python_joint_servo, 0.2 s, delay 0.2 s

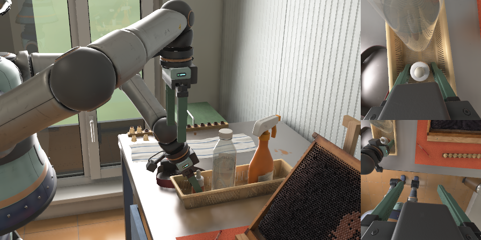R joints 127 37 -105 91 119 -98 52, 437 -184 318, 0 0 -100, 0 -100 0, 80. L joints 93 4 -120 75 73 -56 85, 557 12 22, 43 1 -91, 4 -100 0, 47. Torso joints 378. Camera 234 -959 660, 25 89 -37, 96 -26 0
right.servo_j([2.214, 0.652, -1.832, 1.592, 2.077, -1.705, 0.908])
right.gripper.move(0.080)
left.servo_j([1.620, 0.070, -2.100, 1.312, 1.270, -0.978, 1.478])
left.gripper.move(0.047)
torso.move(0.378)

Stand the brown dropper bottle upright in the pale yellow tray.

left.servo_j([1.685, 0.106, -2.069, 1.420, 1.281, -1.033, 1.514])
